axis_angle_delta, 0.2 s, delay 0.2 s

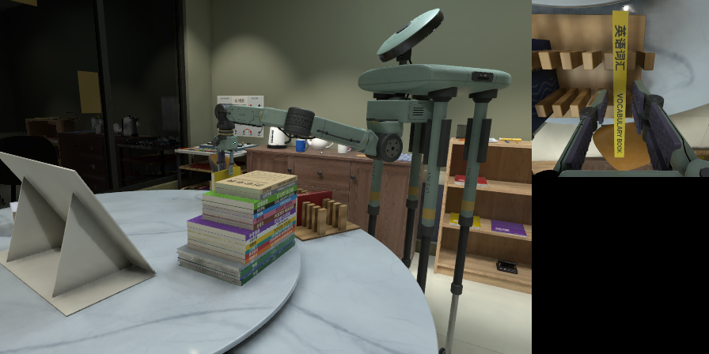R 723 -382 107, 0 0 -100, 55 -84 0, 32. Base. Camera 1203 956 379, -44 -88 -21, -90 45 1

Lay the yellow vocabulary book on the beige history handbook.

position: 0.0 0.0 0.0; gripper: 0.0
base: 0.0 0.0 0.0
